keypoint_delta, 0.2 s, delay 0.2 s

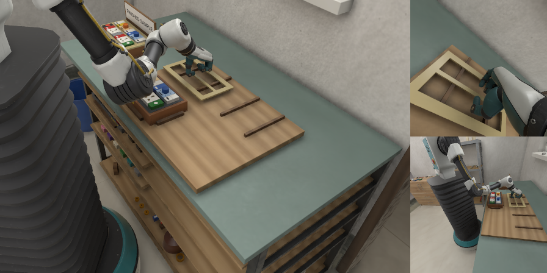R 2 692 1099, 0 100 0, 81 -1 58, 14, tips 17 27 107, 17 68 108, 7 43 74, -10 41 65, -22 39 59. Base. Camera 743, 3 67 74, 100 -4 0

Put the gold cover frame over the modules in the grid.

R500489500496500498503500503i500500501m500500500r500499500l500500500 B500500500
